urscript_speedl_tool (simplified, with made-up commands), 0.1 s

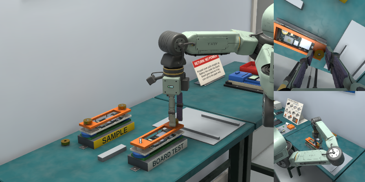R 98 518 1205, 0 100 0, 29 0 96, 37. Base. Camera 616, -1 33 94, 100 4 0

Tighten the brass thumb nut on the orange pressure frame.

speedl(in_tool([-0.003, 0.002, 0.000, -0.01, -0.02, -2.29]), a=5)
rq_move(176)
set_base([0.000, 0.000, 0.00])
